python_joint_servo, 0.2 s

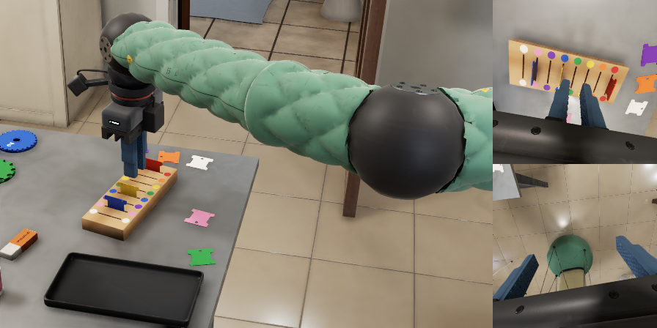R joints 118 52 -93 120 -66 98 -111, 610 -199 301, 0 0 -100, 0 -100 0, 110. L joints 103 30 -108 83 102 -80 32, 899 125 66, 0 0 -100, -32 -95 0, 16. Torso joints 511. Camera 697 1195 772, 2 -84 -54, -100 -6 5
right.servo_j([2.065, 0.907, -1.625, 2.090, -1.146, 1.708, -1.937])
right.gripper.move(0.110)
left.servo_j([1.797, 0.525, -1.882, 1.454, 1.783, -1.393, 0.556])
left.gripper.move(0.016)
torso.move(0.511)

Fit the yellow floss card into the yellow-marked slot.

right.servo_j([2.065, 0.908, -1.625, 2.090, -1.146, 1.707, -1.938])
left.servo_j([1.782, 0.542, -1.882, 1.441, 1.770, -1.391, 0.531])
